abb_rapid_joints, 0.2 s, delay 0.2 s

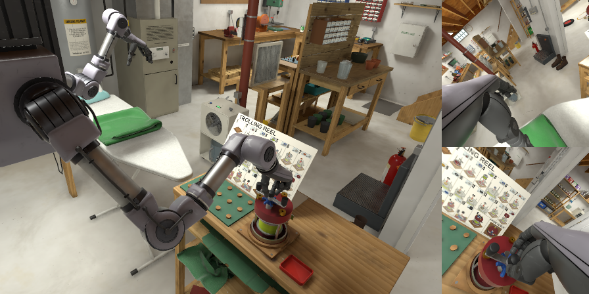R joints 20 36 102 31 -84 12, 549 -468 208, -1 -1 -100, 99 -10 -1, 20, tips 15 30 124, 22 64 124, 5 66 125, -11 40 63, -27 38 57. L joints 53 27 97 28 -112 3, 592 425 415, 0 0 -100, -100 0 0, 96, tips 15 12 123, 26 -105 124, 5 -106 125, -16 -106 122, -40 -102 103. Torso joints 804. Base. Camera -107 -871 805, 61 61 -51, 73 -68 7
T_ROB_R: MoveAbsJ [19.5,36.5,101.8,30.8,-83.5,11.8], vmax, fine, tool0;
T_ROB_R: g_MoveTo 20.2;
T_ROB_R: Set_thumb [15.2,29.6,123.9];
T_ROB_R: Set_index [22.0,63.8,124.2];
T_ROB_R: Set_middle [5.0,65.8,125.0];
T_ROB_R: Set_ring [-11.4,40.3,62.5];
T_ROB_R: Set_little [-27.1,37.6,56.8];
T_ROB_L: MoveAbsJ [52.9,27.2,96.7,28.3,-111.9,3.3], vmax, fine, tool0;
T_ROB_L: g_MoveTo 96.0;
T_ROB_L: Set_thumb [15.0,12.0,123.1];
T_ROB_L: Set_index [25.9,-105.4,124.4];
T_ROB_L: Set_middle [5.0,-106.2,125.3];
T_ROB_L: Set_ring [-16.1,-106.4,121.7];
T_ROB_L: Set_little [-39.7,-102.0,103.2];
Set_torso [803.7];
Set_base [0.0,0.0,0.0];

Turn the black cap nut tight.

T_ROB_R: MoveAbsJ [29.4,43.2,85.4,68.0,-89.4,-41.8], vmax, fine, tool0;
T_ROB_R: g_MoveTo 18.7;
T_ROB_R: Set_thumb [15.1,29.8,123.9];
T_ROB_R: Set_index [22.0,63.0,125.2];
T_ROB_R: Set_middle [5.0,62.8,124.9];
T_ROB_R: Set_ring [-11.4,40.3,66.5];
T_ROB_R: Set_little [-27.1,37.6,59.8];
T_ROB_L: MoveAbsJ [52.9,27.1,96.7,28.2,-111.9,3.3], vmax, fine, tool0;
T_ROB_L: Set_thumb [15.0,11.9,123.1];
Set_base [0.1,-0.1,0.0];
